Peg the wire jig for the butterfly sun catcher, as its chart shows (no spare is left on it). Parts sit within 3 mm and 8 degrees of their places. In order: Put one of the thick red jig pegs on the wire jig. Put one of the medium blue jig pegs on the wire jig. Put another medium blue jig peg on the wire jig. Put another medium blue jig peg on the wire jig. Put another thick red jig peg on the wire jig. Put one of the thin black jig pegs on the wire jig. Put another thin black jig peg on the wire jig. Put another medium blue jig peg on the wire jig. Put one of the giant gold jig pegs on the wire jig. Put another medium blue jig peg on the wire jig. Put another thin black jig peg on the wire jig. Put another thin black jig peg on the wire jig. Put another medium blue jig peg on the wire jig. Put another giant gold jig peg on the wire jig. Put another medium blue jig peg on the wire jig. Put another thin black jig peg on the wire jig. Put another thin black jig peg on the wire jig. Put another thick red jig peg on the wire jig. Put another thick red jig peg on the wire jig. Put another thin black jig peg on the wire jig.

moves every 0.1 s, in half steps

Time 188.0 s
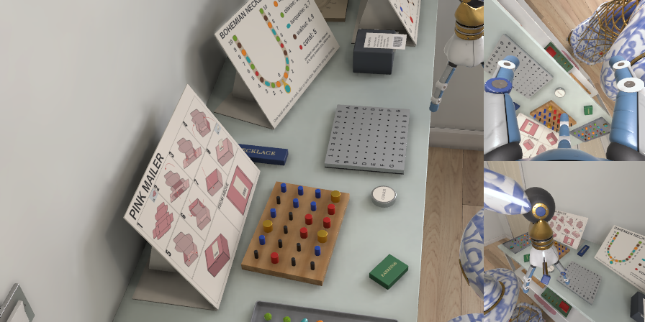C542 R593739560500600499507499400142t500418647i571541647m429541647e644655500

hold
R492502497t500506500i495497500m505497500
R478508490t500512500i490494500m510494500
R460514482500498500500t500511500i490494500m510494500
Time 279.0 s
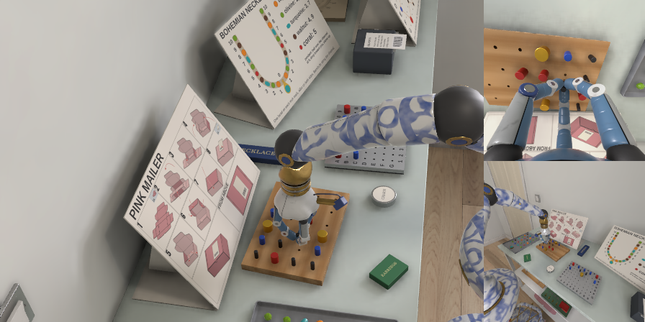C542 R499780499500600500431500428004t500490646i508504646m491505646e566680471

R535460557t500506497i491495495m508495495
R545478578e515476529
R552492588
R554500591i490495494m509495495
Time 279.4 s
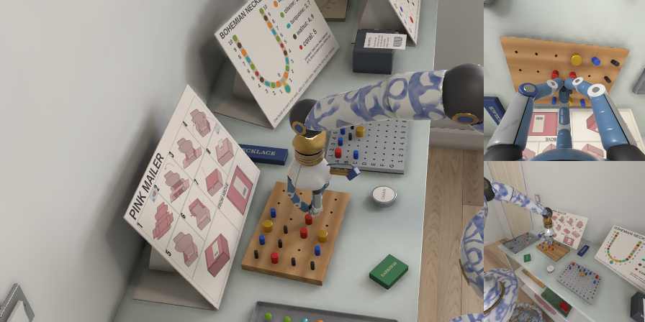C542 R508775515499600499431499428004t500490646i508504646m490505646e571674477

R556500592
R556500592i491495495
R556500592
R553500592e499498538
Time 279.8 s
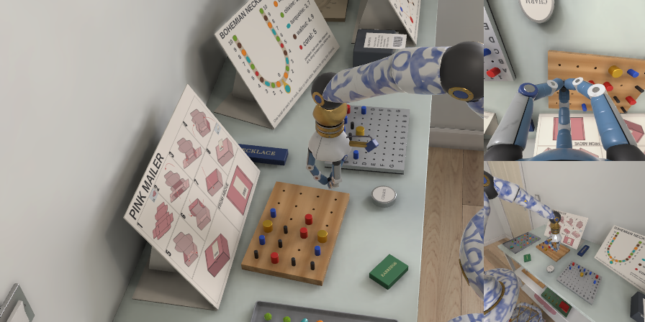C542 R520775535499600499431499428004t500490646i508504646m490505646e573671488

R554500591500500497500
R553500589
R554498591
R554500591
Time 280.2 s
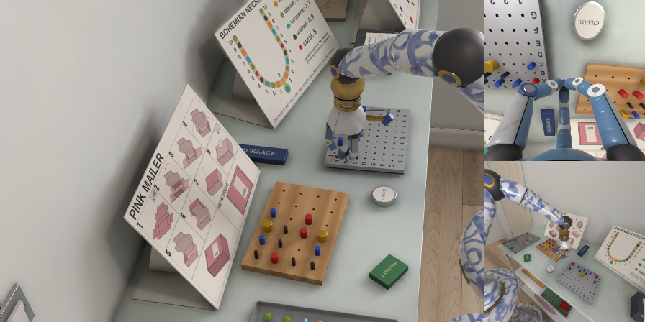C542 R532775556500600499431499428004t500490646i508504646m490505646e572671498

R553502589
R549506585e493514546
R545512575
R534526556
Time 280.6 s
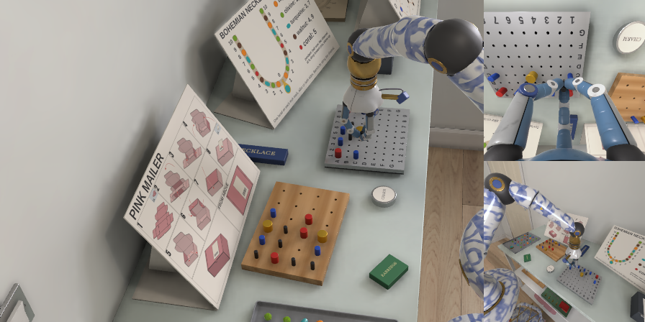C542 R543777574500600499431499428004t500490646i508504646m490505646e571674509

R522536537
R510536518
R503530506503500500500
R500520500
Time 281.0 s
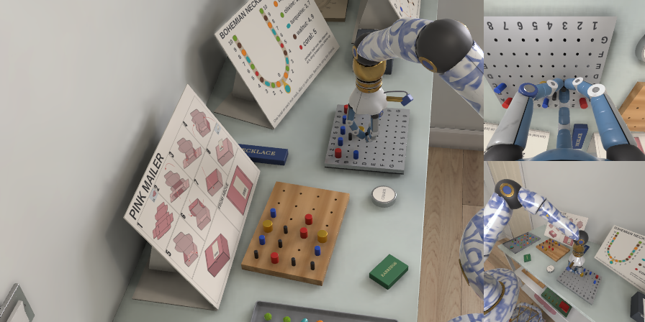C542 R546784579500600499431499428004t500490646i508504646m490505646e569677515

R499512499
R499506499
R500502500
hold
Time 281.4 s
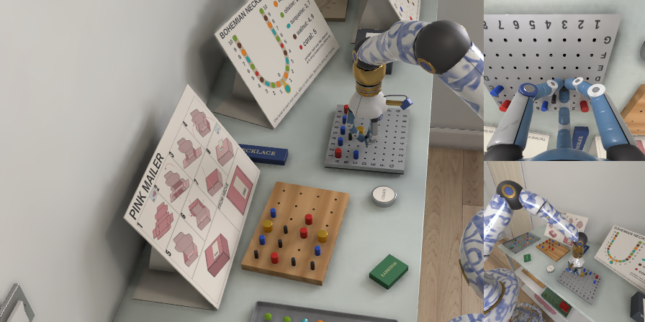C542 R546786579500600500431500428004t500490646i508504646m490505646e569678515

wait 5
R501502499
R501504499
R500508500
R500510500
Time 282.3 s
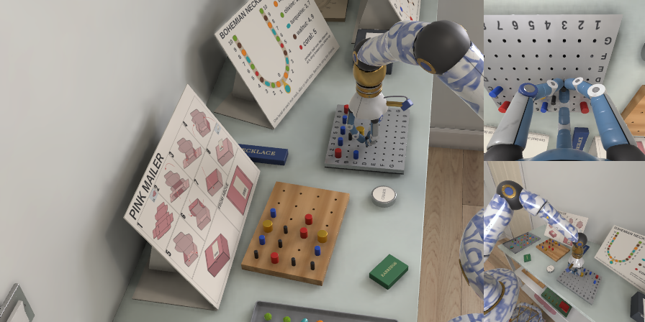C542 R546787579500600500431500428004t500490646i508504646m490505646e568678515

R500510500
R500510500
R500510500
R500508500
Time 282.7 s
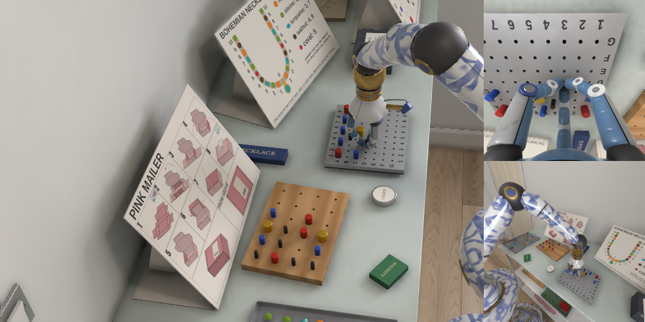C542 R546789579500600500431500428004t500490646i508504646m490505646e568679516

hold
Rt500508496i490494494
Rt500509495i489493493m511494494
Rt500510494i487493492m512493493
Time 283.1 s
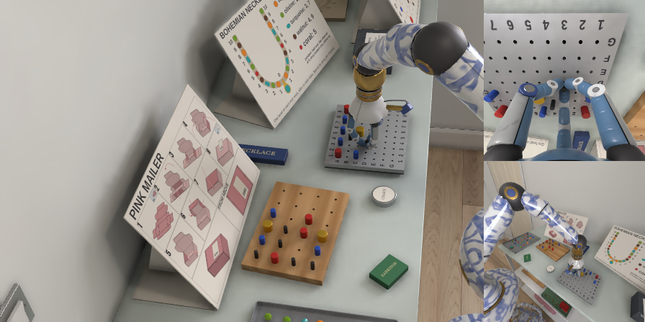C542 R546789579500600500431500428004t500490646i508504646m491505646e568679516

Rt500505498i494496497m506496497
R500500500t500499500i500500501m500499500
Ri501500500m499500500
Rt500498500i501501500m498501500
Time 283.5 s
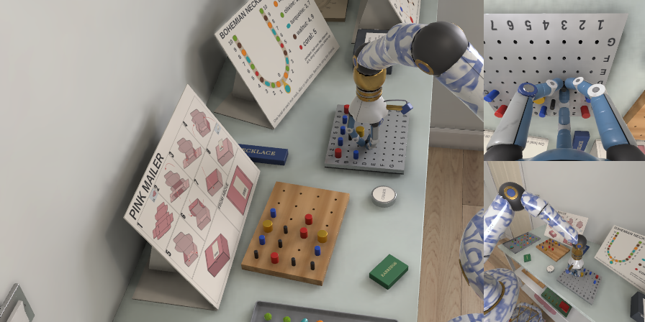C542 R546789579500600500431500428007t500489646i509505647m490506646e568679516

Rt500498500i502501499
Rt500497500i502501499m498501500
R500494500t500492500i509506499m493504500
R500486500i508505500
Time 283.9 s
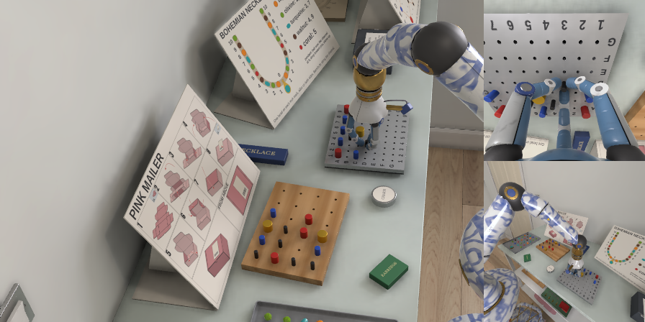C542 R546789579500600500431500428013t500485646i512506646m487507646e568679516

R499474499t500494501
R499458499
R488454484e509484474
R465458458500496500500e504484459
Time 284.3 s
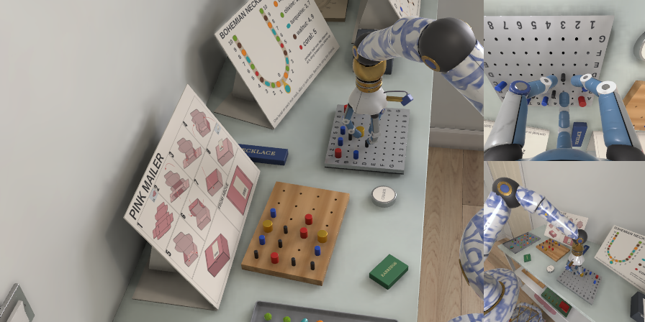C542 R545781578499600500431500428026t500479647i518510646m482510646e570676512

R447472435499488499500e501486453
R438488421499484499500e497490452
R431498417500482500500e494496452
R430500415500480500500
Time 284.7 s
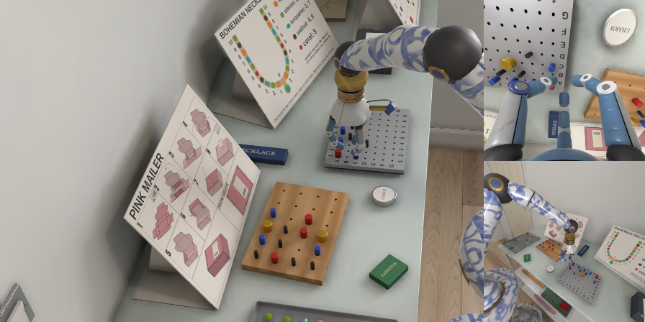C542 R532777561500600500439500421026t500479647i518510646m482510646e570673502

R431500414500478500500
R431498414499478501500
R431498414499478501500
R431500417500478500500
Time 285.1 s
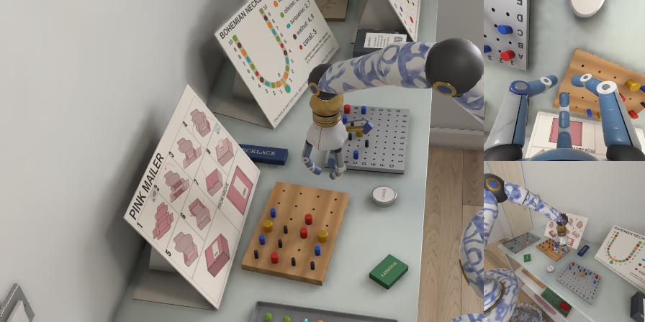C542 R517777542500600500453500412026t500479647i518510646m482510646e568674493

R430500415500478500500e482518462
R431500414499482501500e481520461
R434502417499486501500
R436506423499492501500
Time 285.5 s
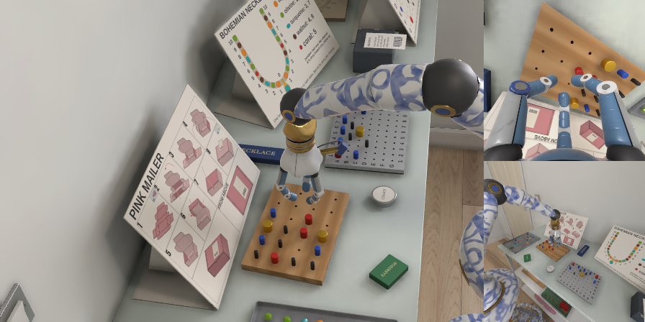C542 R502777523501600500466500406026t500479647i518510646m482510646e564679485

R447512435
R462522451
R475526469
R489522488
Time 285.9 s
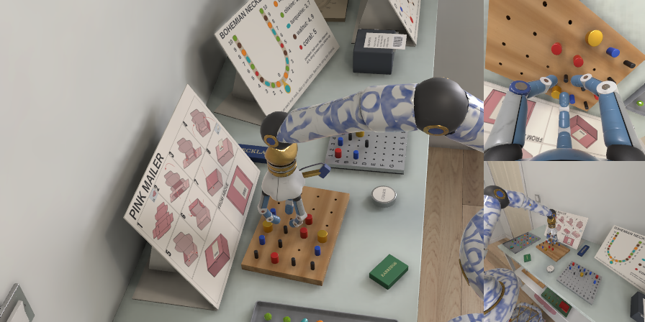C542 R493782512501600500467500406026t500479647i518510646m482510646e560684481

R499516499
hold
R500500500500498500500
hold
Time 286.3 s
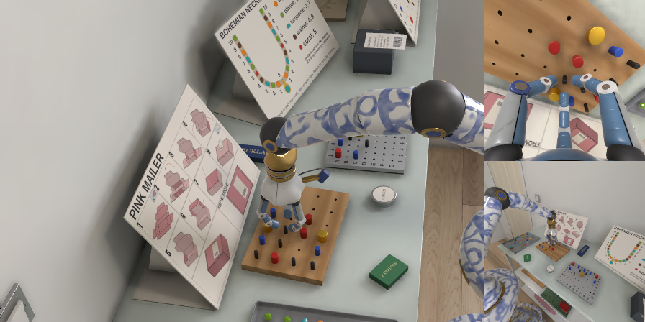C542 R492784512500600500468500405026t500479647i518510646m482510646e559685481

hold
hold
R500512500t500506500i496498501m503498501
R500524500
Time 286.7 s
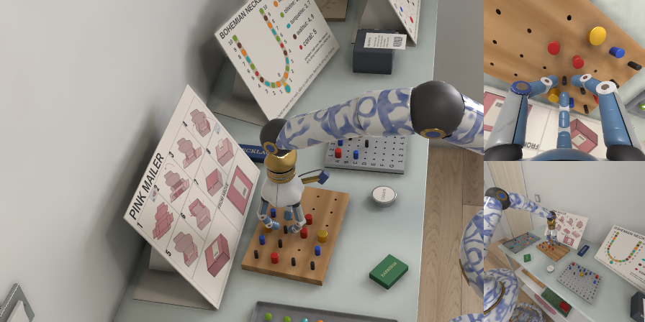C542 R492786512500600500468500405023t500482647i517510647m483510647e559685481

R500522500t500506500i496498500m504498500
R501514499t500506500i494497500m505497500
Rt500505500i494497500m505497500
R500502500t500506500i495497500m505498500
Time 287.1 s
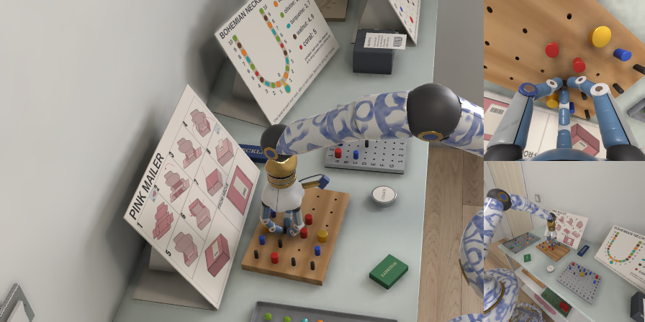C542 R493788511500600500468500405010t500489647i511507647m488507647e558687481

Rt500506499i494496499m505497499
Rt500506499i494496499m505497499
Rt500503498i495497497m504497498
R500498500t500506496i490494493m509495494
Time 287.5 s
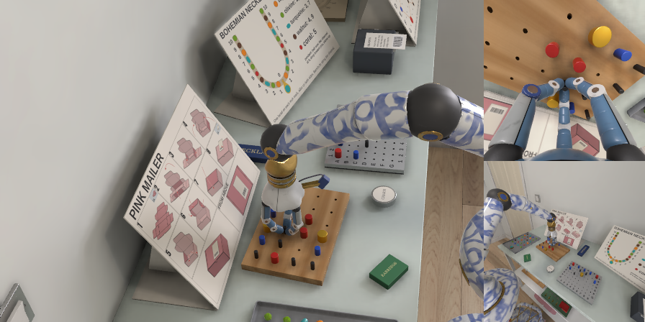C542 R493788512500600500468500405005t500491647i509505648m489506647e558687481

R500488500t500510494i486492490m514492491
R500474500t500511494m514492491
R501458501e513486494
R507448507
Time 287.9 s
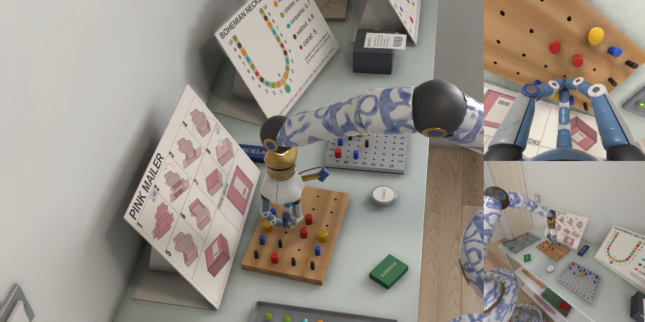C542 R493781512500600500468500405004t500491646i508505646m490505646e559685481

R521450529500502500500
R539462559500506500500
R551478578500510500500
R558492585500512500500
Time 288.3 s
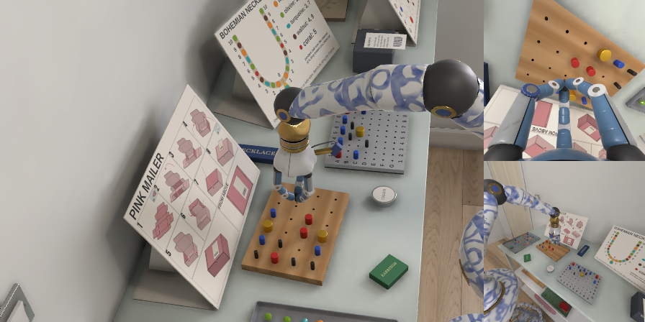C542 R501774525499600500463500407004t500491646i508505646m490505646e565678485

R560498591500514497500
R560500591500514497500e507492534
R560502588500516500500e505494533
R560500588500518500500
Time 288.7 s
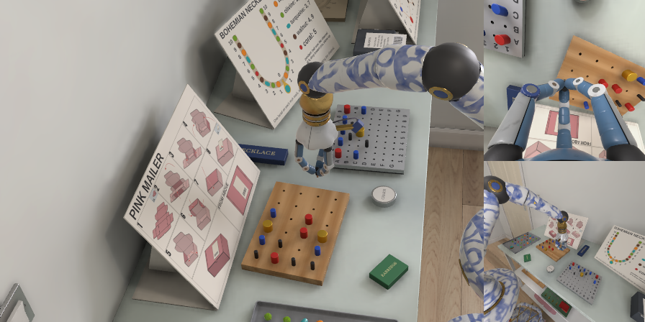C542 R514775545499600499452499412004t500491646i508505646m490505646e567675493

R560498591501518499500
R562500590501518499500
R562500590501518499500
R559498590500516500500
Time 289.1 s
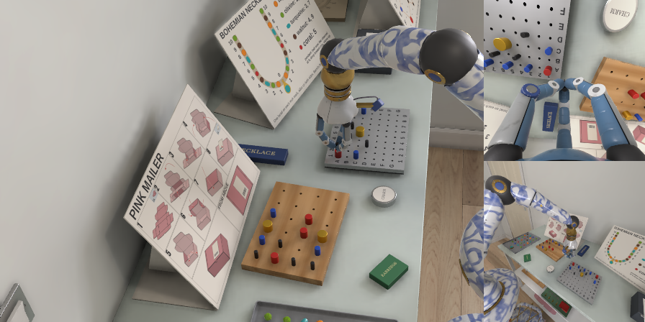C542 R528775565500600500441500419004t500491646i508505646m490505646e568675503

R559500590500516500500e499512547
R560500588501516499500
R560500588501512499500
R559500590500510500500
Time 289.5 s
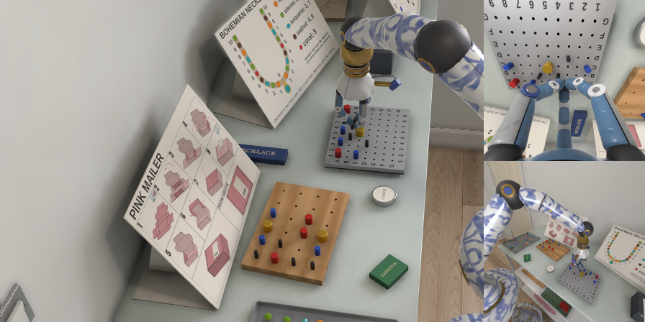C542 R541775585500600499433499426004t500491646i508505646m490505646e569678515

R555508582500508500500
R548516572
R537528553
R522536534503500500500e491524526
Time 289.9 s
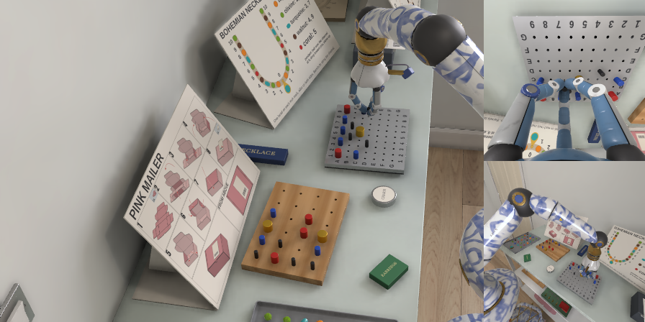C542 R550780599500600499431499428004t500491646i508505646m490505646e570683527

R510536518
R504532504
R500522500
R499512499
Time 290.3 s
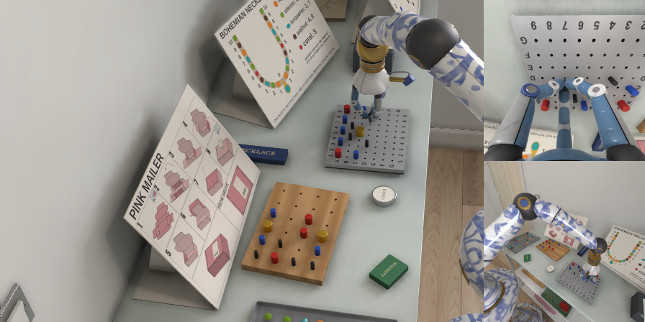C542 R551786601500600500431500428004t500491646i508505646m490505646e568686530

hold
R500502500
R500500500
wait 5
R501500499
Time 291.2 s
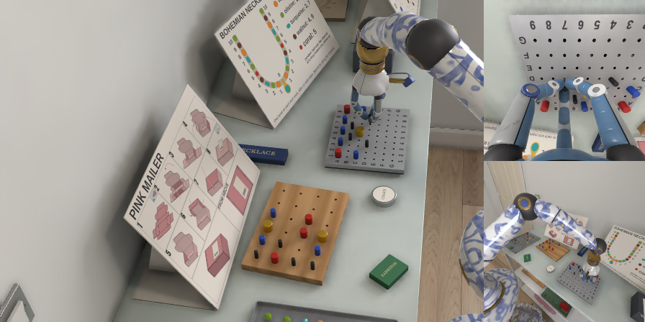C542 R551786601500600500431500428004t500491646i508505646m490505646e568686530

R501504499
R500508500
R500510500
R500510500
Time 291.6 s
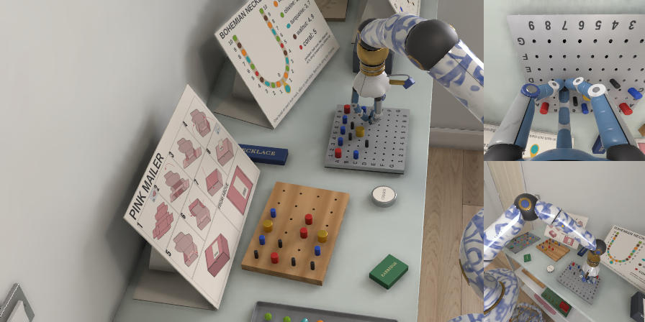C542 R551788600500600500431500428004t500491646i508505646m490505646e568687530

R499510499
R499510499
R500508500
hold
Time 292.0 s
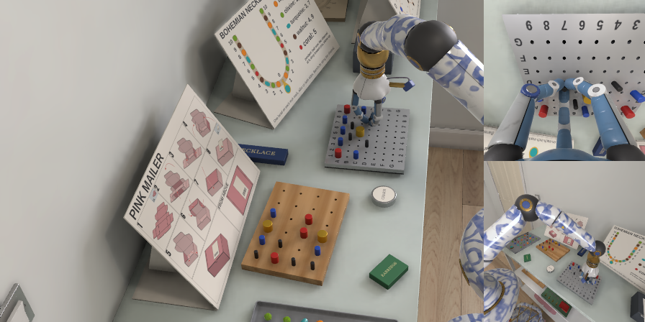C542 R551789600500600500431500428004t500491646i508505646m490505646e568687531

hold
R499502499t500508496i490495495m510495495
Rt500503498i496498498m504498498
R499502501t500499500i501500500m499500500
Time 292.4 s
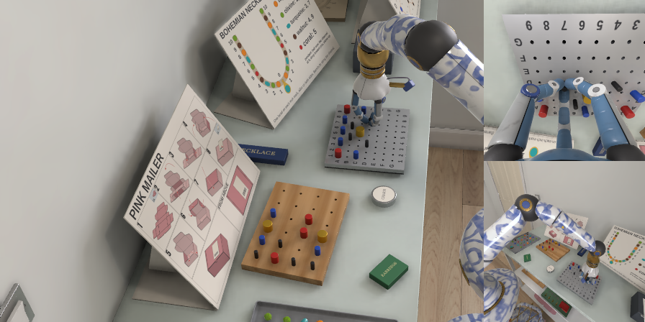C542 R551789600500600500431500428004t500491646i508505647m490505646e568687530

Rt500499500i501501500m499501500
R500502500t500498500i501501500m498501500
R500500500t500498500i502501500m498501500
R500492500t500494500i505503500m495503500
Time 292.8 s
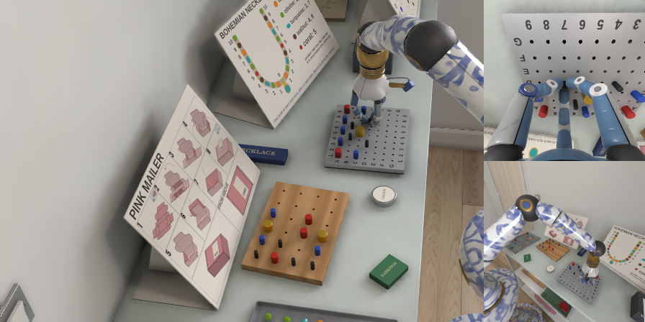C542 R551789600500600500431500428009t500488647i510506647m488506646e568687531

R500482500t500489500i510506500m491506500
R500466500t500490500
R496456496t500493500m495503500
R480456475
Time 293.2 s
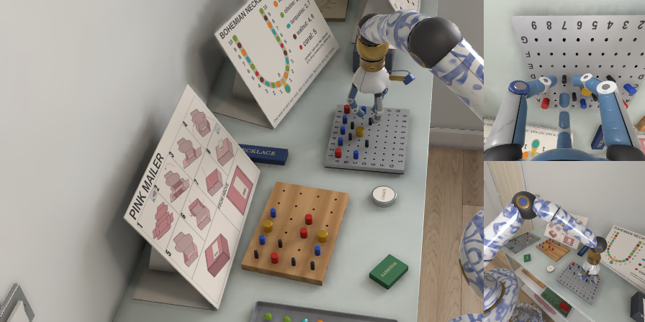C542 R550783600500600500431500428029t500478647i519511647m480511646e569684529

R461462454e493480456
R445478436
R436492428
R435498427
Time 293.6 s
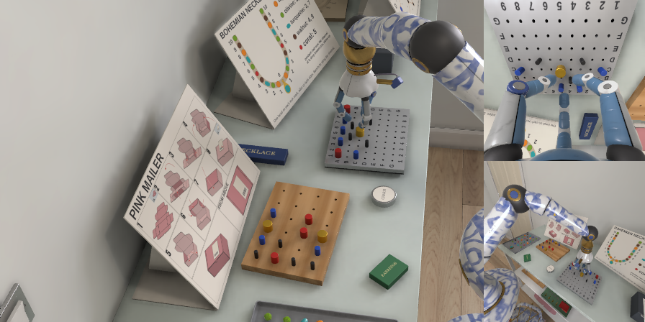C542 R539777587500600500431500428031t500477647i520512647m480511646e567680518

R433498425
R433500425
R435500424e484504452
R435500424499500501500e484506452
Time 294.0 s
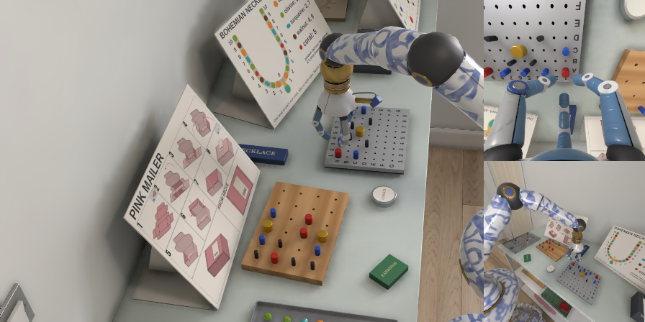C542 R525777571501600500431501428031t500476647i520512647m480511646e564680507

R433500425
R433500425
R435500424
R435500424
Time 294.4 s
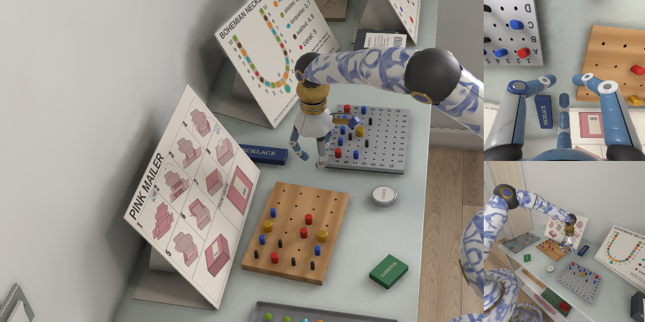C542 R511777554500600500431500428031t500476647i520512647m480511646e561682498

R433500425
R432500424
R435500424e481524464
R439504431e481528466
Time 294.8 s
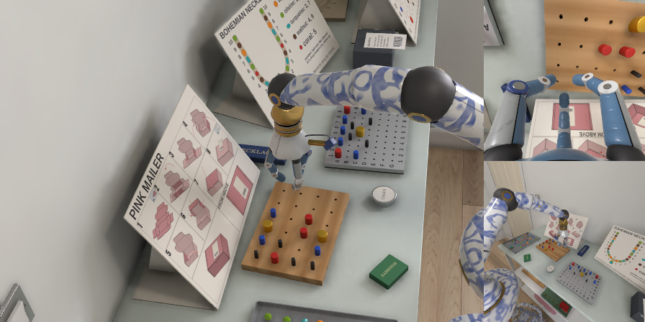C542 R496777537501600500431500428031t500476647i520512647m480511646e557686490

R444510437
R456518451
R471524464500500503500
R484524482
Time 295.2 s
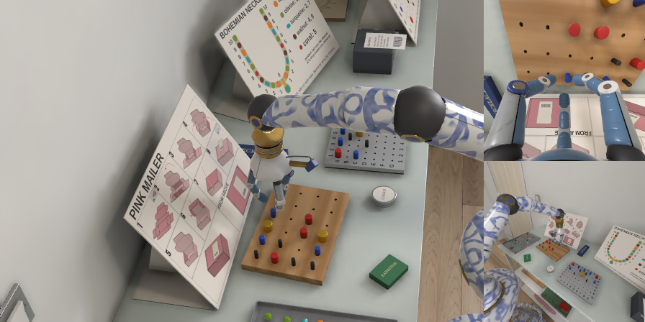C542 R486781525501600500431500428031t500476647i520512647m480511646e553692486

R495518494
R500510500
hold
hold
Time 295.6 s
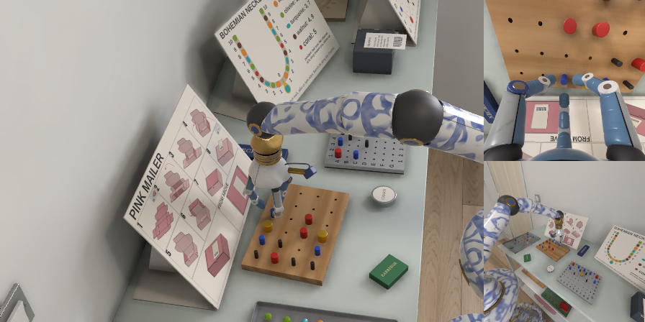C542 R486784525500600500431500428031t500476647i520512647m480511646e553693486

hold
hold
R501512501t500505500i495497500m504498500
R500524503
R499522501t500505500i495497500
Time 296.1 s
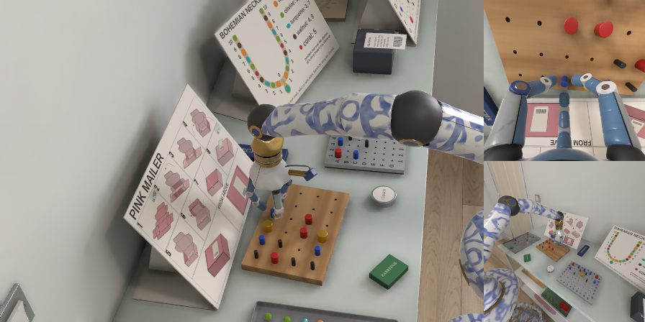C542 R486786525500600500431500428025t500480647i517510647m482510646e552694486

R500514500t500505500i495497500m504498500
R501508499t500505500i495497500m504498500
Rt500505500i495497500m504498500
Rt500505500i494497499m504498500
